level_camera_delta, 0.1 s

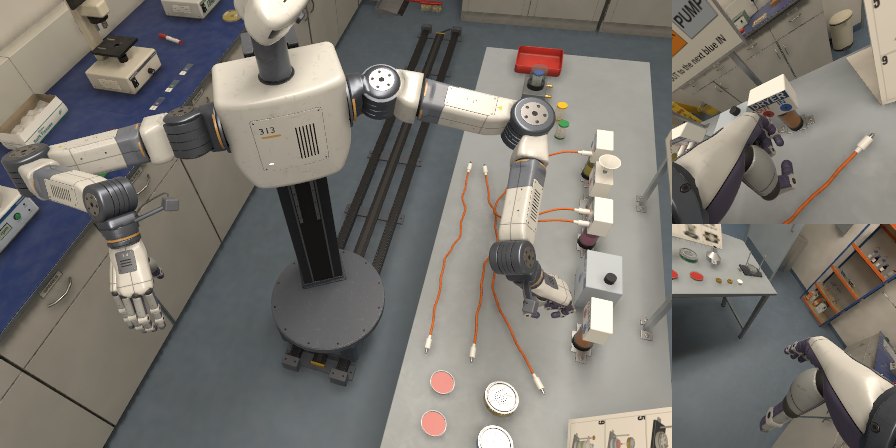R -438 812 474, 0 100 0, 20 0 -98, 96, tips 15 -12 123, 21 106 124, 4 106 125, -13 107 122, -28 104 102. L 373 1036 507, -3 99 -10, -100 -3 4, 13, tips 18 -27 106, 18 -67 108, 6 -44 74, -10 -40 66, -21 -39 60. Base. Camera 1928, -8 78 61, 100 10 0

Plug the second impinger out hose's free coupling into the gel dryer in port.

R500500500 L482519448499511497500i500500500m500500500r500500499l500500500 B500500500
